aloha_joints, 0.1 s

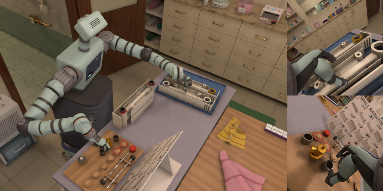R joints -14 72 30 127 86 -83 53, 404 -443 894, 0 0 -100, 100 -9 0, 28, tips 13 11 91, 13 68 91, 5 37 63. L joints 90 23 -50 45 71 -126 158, 717 179 925, 25 -3 -97, -17 -99 -1, 66, tips 13 0 104, 18 -79 105, 3 -78 106. Torso joints 182. Base. Camera 821 -1034 1968, -23 68 -69, 93 36 4
[1.575, 0.399, -0.867, 0.778, 1.235, -2.194, 2.762, 0.82, 0.013, 0.000, 0.104, 0.018, -0.079, 0.105, 0.003, -0.078, 0.106, -0.241, 1.249, 0.531, 2.212, 1.505, -1.443, 0.928, 0.35, 0.013, 0.011, 0.091, 0.013, 0.068, 0.091, 0.005, 0.037, 0.063, 0.182, 0.000, 0.000, 0.000]

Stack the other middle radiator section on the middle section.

[1.579, 0.354, -0.929, 0.742, 1.162, -2.207, 2.778, 0.82, 0.013, 0.000, 0.104, 0.018, -0.079, 0.105, 0.003, -0.079, 0.106, -0.241, 1.250, 0.531, 2.213, 1.505, -1.443, 0.929, 0.35, 0.014, 0.011, 0.091, 0.013, 0.068, 0.091, 0.005, 0.037, 0.063, 0.182, 0.000, 0.000, 0.000]
